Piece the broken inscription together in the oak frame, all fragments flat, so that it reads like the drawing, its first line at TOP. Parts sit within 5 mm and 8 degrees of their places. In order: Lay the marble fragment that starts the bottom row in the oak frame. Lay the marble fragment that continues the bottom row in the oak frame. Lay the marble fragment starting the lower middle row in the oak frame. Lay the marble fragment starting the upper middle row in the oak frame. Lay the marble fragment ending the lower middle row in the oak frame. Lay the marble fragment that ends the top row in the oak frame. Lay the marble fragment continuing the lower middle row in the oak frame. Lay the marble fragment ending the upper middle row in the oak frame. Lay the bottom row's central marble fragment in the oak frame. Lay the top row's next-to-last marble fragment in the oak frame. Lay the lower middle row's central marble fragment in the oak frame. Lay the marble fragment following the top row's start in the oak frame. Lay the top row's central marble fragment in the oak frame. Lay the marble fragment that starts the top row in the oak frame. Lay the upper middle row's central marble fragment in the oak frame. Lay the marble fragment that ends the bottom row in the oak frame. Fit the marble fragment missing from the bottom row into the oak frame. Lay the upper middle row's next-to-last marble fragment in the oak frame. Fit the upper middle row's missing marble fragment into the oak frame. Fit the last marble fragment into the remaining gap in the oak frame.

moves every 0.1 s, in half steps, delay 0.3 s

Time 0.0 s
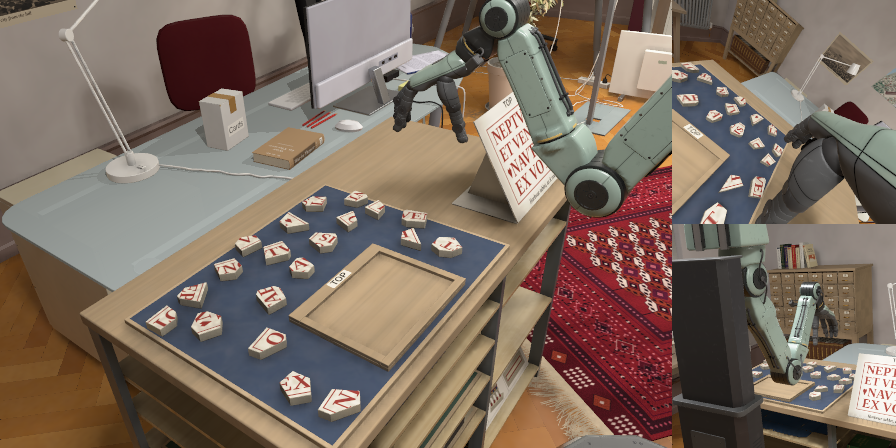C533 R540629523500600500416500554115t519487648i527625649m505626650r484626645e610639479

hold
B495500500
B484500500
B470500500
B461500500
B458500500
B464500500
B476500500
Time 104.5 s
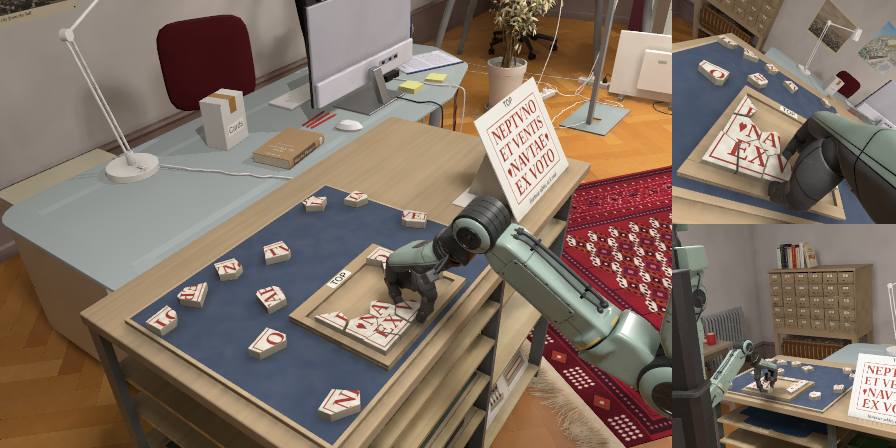C533 R524687456499600499437500578023t520527648i520585650m508554576r487551567e611666391

hold
Rt500499500i500501500
hold
R500494500t500498500i500501500
R500488500t500499500
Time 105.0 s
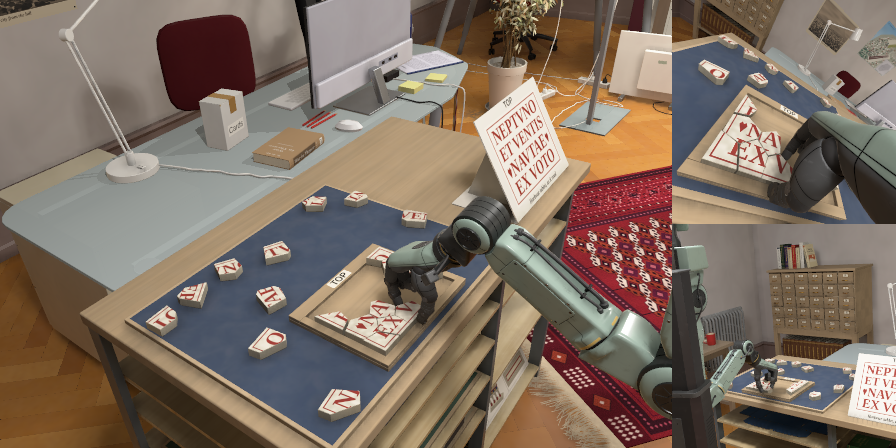C533 R524687456499600499437500577026t520525648i519587650m508554576r487551567e611666391

R500482500m500500501r500500501
R500480500t500499500i500501500m500499506r500498506
R500480500m500500507
R500484500i500501500m500500507r500499506
Rm500500507r500499507
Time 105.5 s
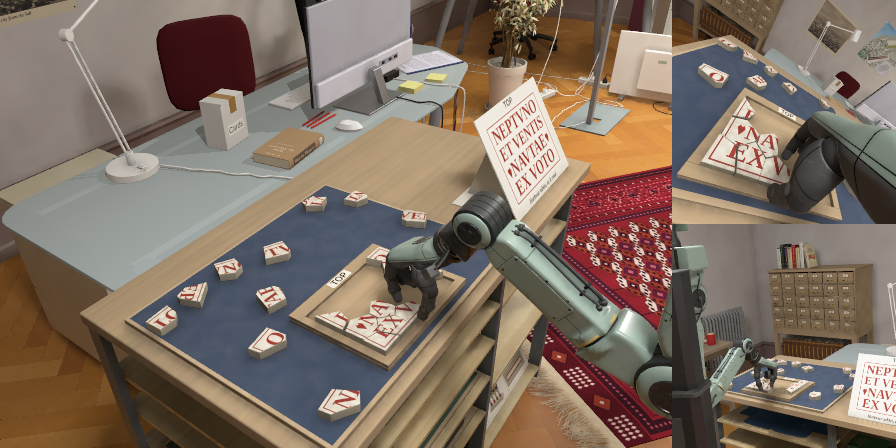C533 R524684456498600499437500577028t520524648i519588650m508554576r487551568e610666391

R500498500m500498505
Rm500499505r500499504
Rm500500502r500500502
Rm500500502 B501500500
B509500500
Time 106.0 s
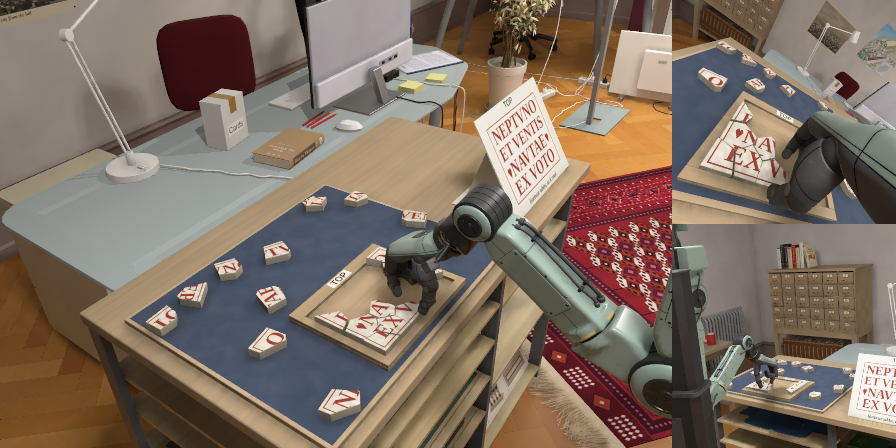C533 R524681456499600499437500577028t520523648i519589650m508553587r487548578e608666392

B522500500
B533500500
B537500500
B533500500
B521500500
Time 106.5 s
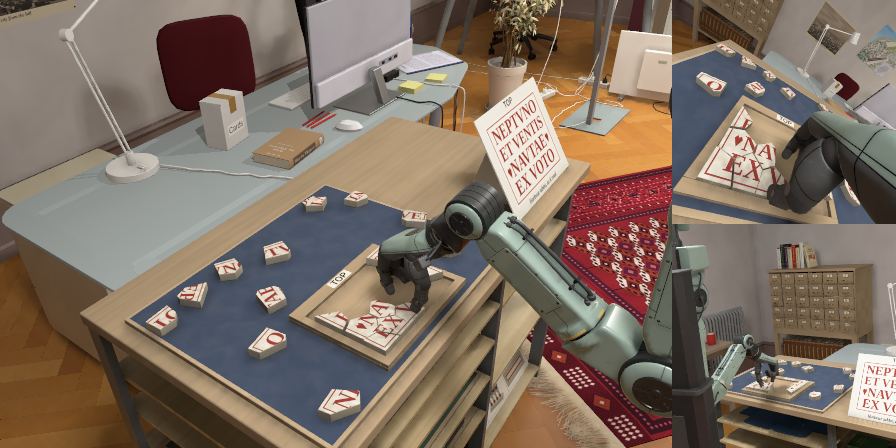C533 R519681458498600499437499577028t520523648i519589650m508552590r487548580e604666394

hold
hold
hold
hold
hold
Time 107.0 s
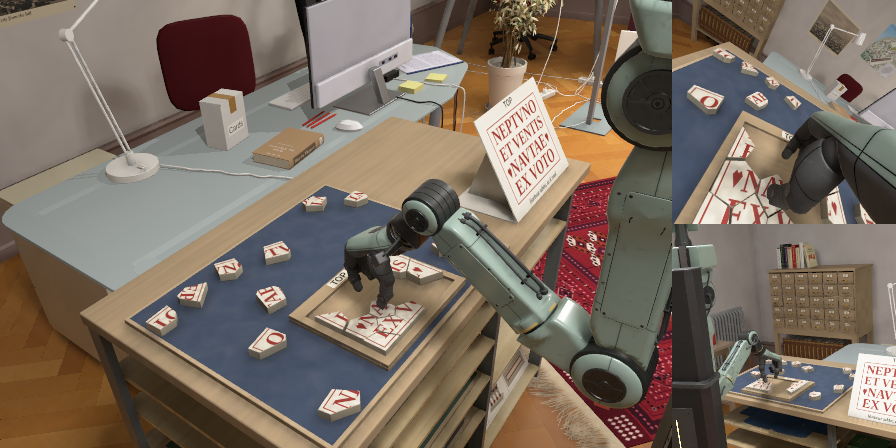C533 R506682462499600499437500577028t520523648i519589650m508552590r487548580e591666398

hold
hold
hold
hold
hold
